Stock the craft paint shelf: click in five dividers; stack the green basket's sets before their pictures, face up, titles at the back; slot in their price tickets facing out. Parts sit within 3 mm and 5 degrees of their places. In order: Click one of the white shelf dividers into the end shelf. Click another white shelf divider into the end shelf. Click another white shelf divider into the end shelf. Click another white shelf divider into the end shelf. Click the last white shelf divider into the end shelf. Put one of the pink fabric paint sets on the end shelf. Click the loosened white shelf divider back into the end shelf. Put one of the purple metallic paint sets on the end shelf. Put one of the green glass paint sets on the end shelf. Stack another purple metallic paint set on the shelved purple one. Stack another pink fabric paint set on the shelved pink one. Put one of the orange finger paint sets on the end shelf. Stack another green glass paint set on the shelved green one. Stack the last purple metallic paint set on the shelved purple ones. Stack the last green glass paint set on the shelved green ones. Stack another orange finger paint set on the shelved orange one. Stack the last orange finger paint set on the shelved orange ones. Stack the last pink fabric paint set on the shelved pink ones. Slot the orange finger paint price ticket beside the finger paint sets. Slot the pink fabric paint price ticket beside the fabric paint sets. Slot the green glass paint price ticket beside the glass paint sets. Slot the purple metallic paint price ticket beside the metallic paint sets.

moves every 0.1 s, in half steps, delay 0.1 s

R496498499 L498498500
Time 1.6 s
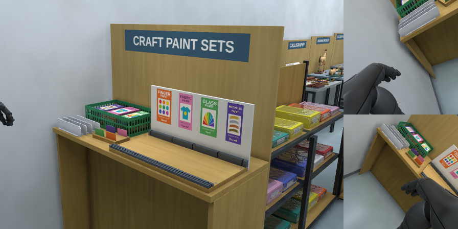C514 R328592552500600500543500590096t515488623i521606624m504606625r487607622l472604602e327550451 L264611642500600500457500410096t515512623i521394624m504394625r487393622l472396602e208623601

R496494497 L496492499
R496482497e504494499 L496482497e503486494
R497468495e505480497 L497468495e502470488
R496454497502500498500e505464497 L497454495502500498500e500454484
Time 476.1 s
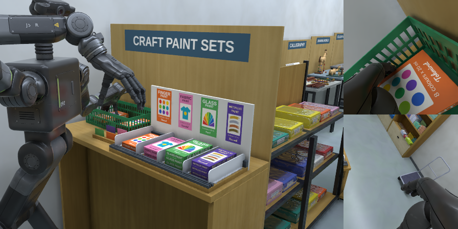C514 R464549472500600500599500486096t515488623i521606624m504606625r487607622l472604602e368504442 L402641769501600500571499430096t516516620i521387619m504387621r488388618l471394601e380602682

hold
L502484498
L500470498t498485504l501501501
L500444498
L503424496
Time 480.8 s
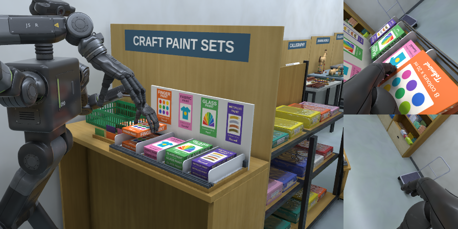C514 R464549471500600500599500486096t515488623i521606624m504606625r487607622l472604602e368504442 L465623649499600499427501569096t515516620i521387620m504388622r488388619l471395602e380602683

L500526498i499514505l501501501
L502524498e494514487
L502526498
L502524498
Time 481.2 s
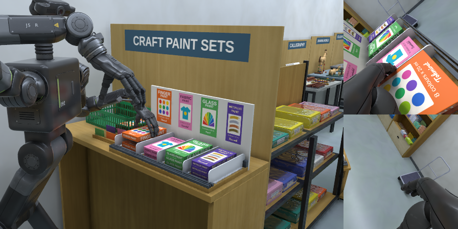C514 R464549471500600500599500486096t515488623i521606624m504606625r487607622l472604602e368504442 L465629649500600498427501568096t515517620i521387620m504388622r487388619l472396603e377604680

L502522498
L502516500
L502510500
Lr501507502l499499499
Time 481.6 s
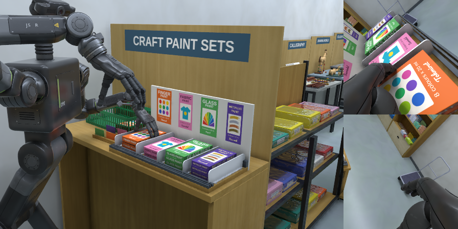C514 R464549471500600500599500486096t515488623i521606624m504606625r487607622l472604602e368505442 L465634648500600498427501568096t516517620i521386620m504388622r487388619l472397603e376606678

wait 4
L502500500
L502502500
hold
hold
Lt498490502i500511504m500503500r501505502
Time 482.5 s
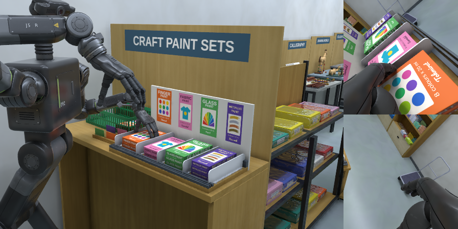C514 R464549471500600500599500486096t515488623i521606624m504606625r487607622l472604602e368505442 L465634649500600499427501568096t516517620i521386620m504388622r488388619l472398603e376606678

Lt499497501i500504501m500501500r500502501l500499500
Lt500501500i500499500m500499500r500499500
Lt500502499i500499499m500499499r500499499
Lt500502498i500499499m500498498r500498498
Li500499499m500497498r500498498
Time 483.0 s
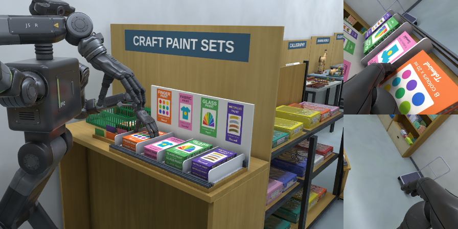C514 R464549471500600500599500486096t515488623i521606624m504606625r487607622l472604602e368505442 L465635649500600499427501568096t516519620i521384618m504387621r488386618l472396603e376606678

Lt497502498i500497498m500495497r500497498l500499500
Lt496502499m500495497
Lt497502499i500499499m500495497l500498499
L504496499t500503499i500501501m500494497l500497498
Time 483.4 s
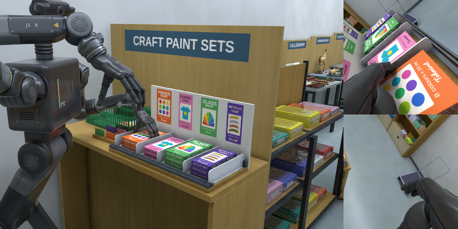C514 R464549472500600500599500486096t515488623i521606624m504606625r487607622l472604602e368505442 L465635649500600498427501568096t515520618i521381617m504386620r487384616l472396602e376606678

L504496499498500498500m500493497l500496498
L502492500497502495500m500492497
L502488500495500493500t501503498m500492496l499499500
L502484500493500493500m500491496
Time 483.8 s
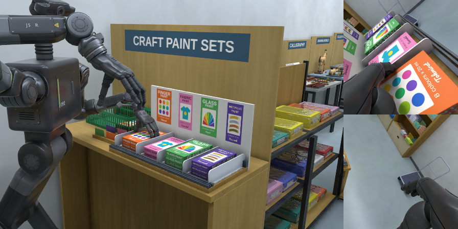C514 R464549472500600500599500486096t515488623i521606624m504606625r487607622l472604602e368504442 L465634649502600497427503569096t515520618i521382617m504385619r487383616l473393600e375606678

L500480498493500493500t501504498l500501501
L500470500495502495500
L502454500t501503499
L502440500500500500500t501503499m500502502
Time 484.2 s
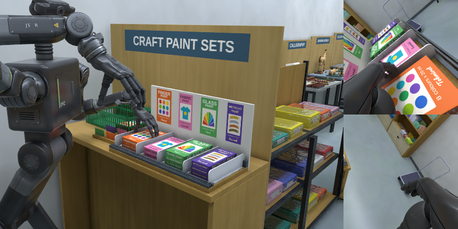C514 R464549471500600500599500486096t515488623i521606624m504606625r487607622l472604602e368505442 L465629648506600493428510568096t516522617i521382617m504378616r487383616l472394601e374606677

L502434500t501503499m500505503
L502448500t499501500r500498499l500497498
Lt499500500l500494495
L502494500t498499500l500494495
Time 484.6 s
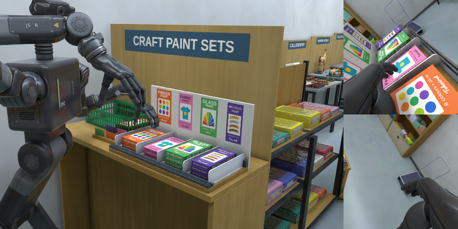C514 R464549471500600500599500486096t515488623i521606624m504606625r487607622l472604602e368505442 L465618649507600493428510568096t516524617i521382617m504382618r487382615l472392600e377603681

Ll500495496
hold
Ll499497498
Lt500499501i499502501m500507501r500502500l499498498
Lt500496503i497506503m499533500r500523504l500507504
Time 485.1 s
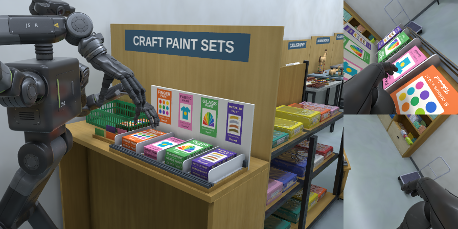C514 R464549471500600500599500486096t515488623i521606624m504606625r487607622l472604602e368505442 L465618649506600493428510568096t515523617i521382617m504382619r487382615l473388597e377603681

Lt502492505i495509505m501564480r501561492l502537510
Lt501490505i495510505m502563459r502572464l505566491
Lt500492504r502551452l506563462
Lm501513474r502520460l506535456
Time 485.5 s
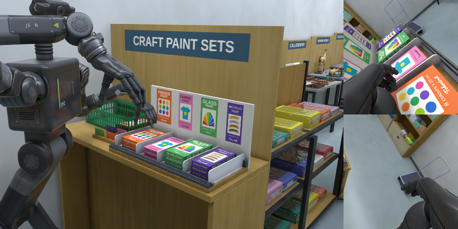C514 R464549471500600500599500486096t515488623i521606624m504606625r487607622l472604602e368505442 L465618649506600493428510568085t516517621i517391622m505443601r488440607l473427607e377603681

Lm501503491l502508472
Lm500501495
Lr500500498
Lr500500498l501500498
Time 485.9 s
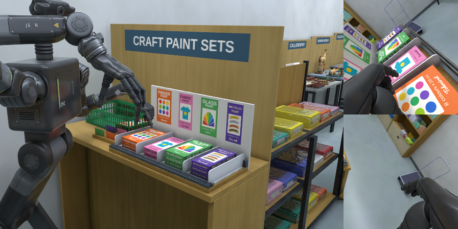C514 R464549471500600500599500486096t515488623i521606624m504606625r487607622l472604602e368505442 L465618649506600493428510568072t515512623i515394624m506456575r490460568l479462563e377603681

hold
Ll501500498
hold
Ll500500499
hold
hold
Ll500499499
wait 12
L504494501
L508488503
L511484508
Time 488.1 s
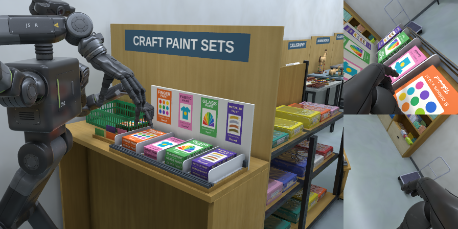C514 R464549471500600500599500486096t515488623i521606624m504606625r487607622l472604602e368505442 L465618649506600493428510568072t515512623i515394624m506456574r490460566l479461560e377603681

L515482512
L516486512
L515490510
L509494505
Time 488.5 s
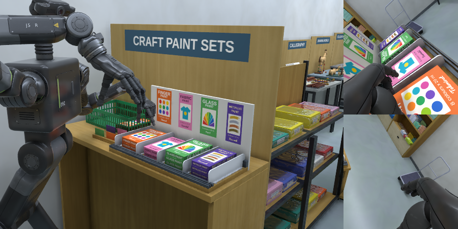C514 R464549471500600500599500486096t515488623i521606624m504606625r487607622l472604602e368505442 L467615651506600493428510568072t515512623i515394624m506456574r490460566l479461560e380601683

hold
L502498500
hold
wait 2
B500496503
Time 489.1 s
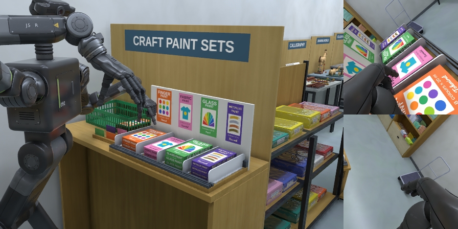C514 R464549471500600500599500486096t515488623i521606624m504606625r487607622l472604602e368505442 L468614652506600493428510568072t515512623i515394624m506456574r490460566l479461560e381601684

B500485513
B500470525
B500461532
B500460532
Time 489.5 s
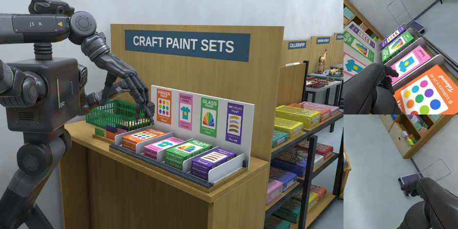C514 R467548471500600499599500490096t515488623i521606624m504606625r487607622l472604602e372505435 L464615651506599492425510565072t515512623i515394624m506456574r490460566l479461560e376601678

B499469525
B499484512
hold
hold
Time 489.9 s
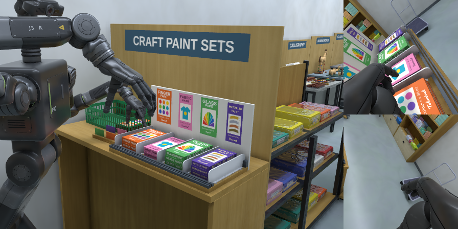C514 R471550458500600501600500497096t515488623i521606624m504606625r487607622l472604602e380504422 L456613638507600495421509560072t515512623i515394624m506456574r490460566l479461560e366601664

hold
hold
hold
hold
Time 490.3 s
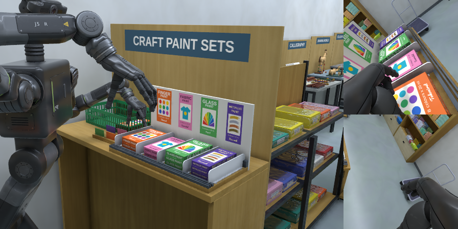C514 R471548464500600499600500497096t515488623i521606624m504606625r487607622l472604602e379504423 L456615643507600493421510560072t515512623i515394624m506456574r490460566l479461560e366601664

hold
hold
hold
hold
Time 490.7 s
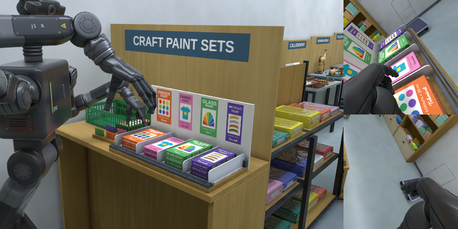C514 R471549461500600500600500497096t515488623i521606624m504606625r487607622l472604602e379505422 L456614641507600494421509560072t515512623i515394624m506456574r490460566l479461560e366601664

hold
hold
hold
hold
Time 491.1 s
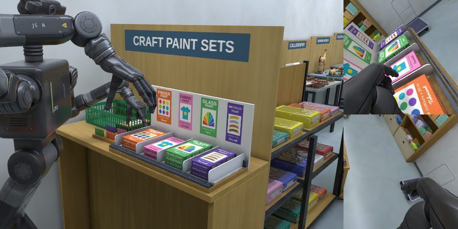C514 R471549462500600500600500497096t515488623i521606624m504606625r487607622l472604602e379505422 L456614642507600494421510560072t515512623i515394624m506456574r490460566l479461560e366601664

hold
hold
L500498514502494500500
L500496532502486502500
L498496562503472505500
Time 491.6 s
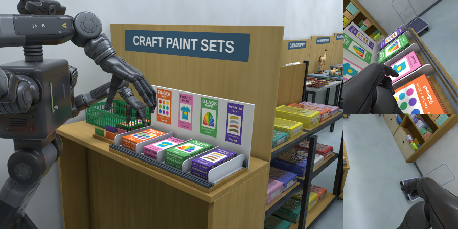C514 R471549462500600500600500497096t515488623i521606624m504606625r487607622l472604602e379505422 L456614643507600494420509559072t515512623i515394624m506456574r490460566l479461560e366601664

L496494592503458508500
L492492620505446511500
L492490636504440513500
L490490644504438513500
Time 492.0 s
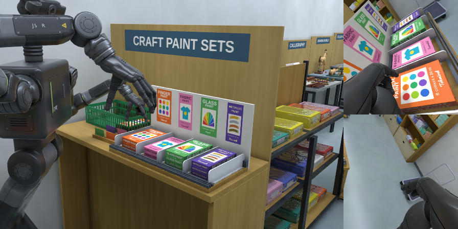C514 R471549462500600500600500497096t515488623i521606624m504606625r487607622l472604602e379505422 L455613659504600497407504537072t515512623i515394624m506456574r490460566l479461560e364600664

L492490646504436513500
L492492644502436512500
L492490646500436514500
L492490644500436514500
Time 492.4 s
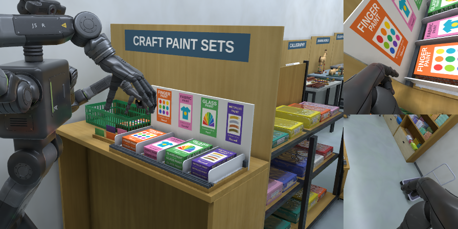C514 R471549462500600500600500497096t515488623i521606624m504606625r487607622l472604602e379505422 L452611688496600498400496494072t515512623i515394624m506456574r490460566l479461560e365595668

L492488646498436514500
L492490644498436512500
L491494640496438512500
L494500620497446510500
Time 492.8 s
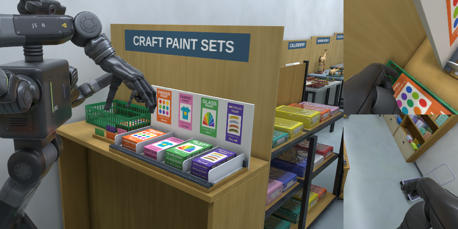C514 R471549462500600500600500497096t515488623i521606624m504606625r487607622l472604602e379505422 L450610717489599492413486453072t515512623i515394624m506456574r490460566l479461560e372587675

L495506594497458508500e535446525
L498510558499474504500
L498510530502486502500
L501508508
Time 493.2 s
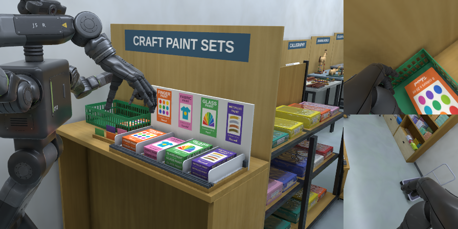C514 R471548463500600500600500497096t515488623i521606624m504606625r487607622l472604602e379504422 L448611737487598485432480430072t515512623i515394624m506456574r490460566l479461560e379577680

hold
L502498498
hold
hold
hold
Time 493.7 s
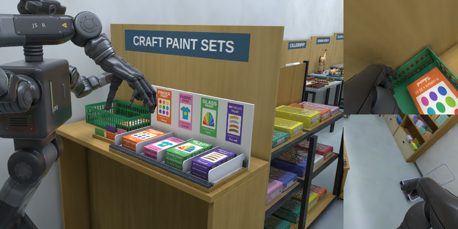C514 R471549462500600500600500497096t515488623i521606624m504606625r487607622l472604602e379504422 L448612738487598485433480428072t515512623i515394624m506456574r490460566l479461560e379577680

hold
L503496494
hold
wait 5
L503508494
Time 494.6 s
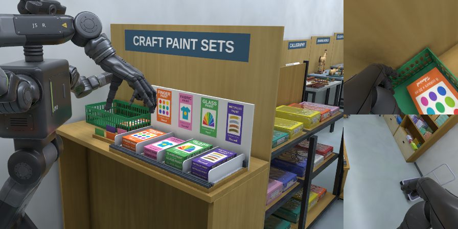C514 R471549462500600500600500497096t515488623i521606624m504606625r487607622l472604602e379504422 L448612738487598485433480428072t515512623i515394624m506456574r490460566l479461560e379577680

L503520492500500502500
L503538492
L503550496
L503562496
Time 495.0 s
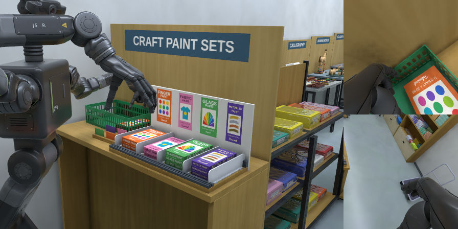C514 R471549462500600500600500497096t515488623i521606624m504606625r487607622l472604602e379504422 L448618737486598485433480428072t515512623i515394624m506456574r490460566l479461560e379578679

L502562498
L500554498
L500540498
L501530496
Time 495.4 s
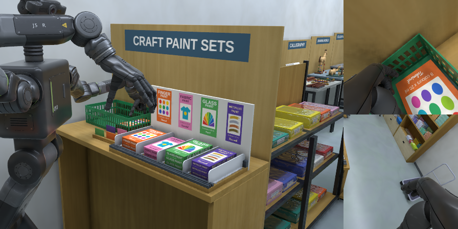C514 R471549462500600500600500497096t515488623i521606624m504606625r487607622l472604602e379504422 L448629737486598485433480428072t515512623i515394624m506456574r490460566l479461560e379583677

L501524496
L497514495
L493504493
L489500492
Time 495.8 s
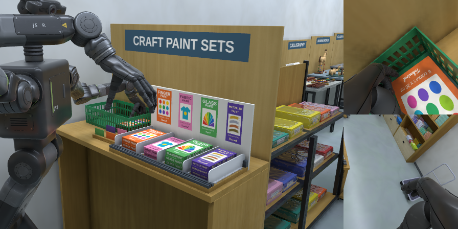C514 R471549462500600500600500497096t515488623i521606624m504606625r487607622l472604602e379504422 L448634736486598485433480428072t515512623i515394624m506456574r490460566l479461560e379585676

L485498492
L485498494
L482498496
L484498500
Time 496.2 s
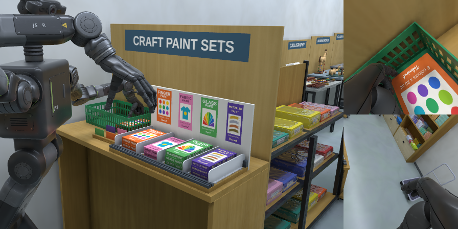C514 R471549462500600500600500497096t515488623i521606624m504606625r487607622l472604602e379504422 L445634736486598485433480428073t515512623i515393623m506456574r490460566l479461560e376586675

L483498504i500502501
L485498506
L485498508i500505502
L483498508
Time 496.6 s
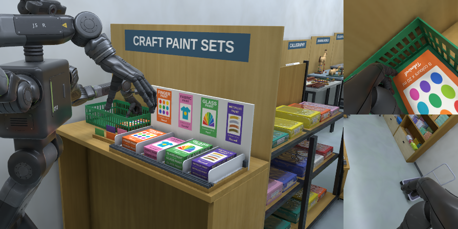C514 R471549462500600500600500497096t515488623i521606624m504606625r487607622l472604602e379504422 L442634737486598485433480428074t515512623i516391622m506456574r490460566l479461560e374587675

L483498508i499506502
L485498504i499506502
L492498503i499506502
L497498504
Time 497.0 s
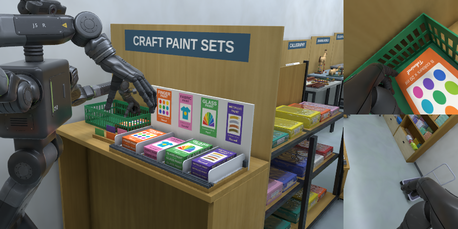C514 R471549462500600500600500497096t515488623i521606624m504606625r487607622l472604602e379504422 L439634739486598485433480428073t515512623i516393623m506456574r490460566l479461560e373587675

L503494505
L505484505i499505501
L507470505i499504501
L508448503
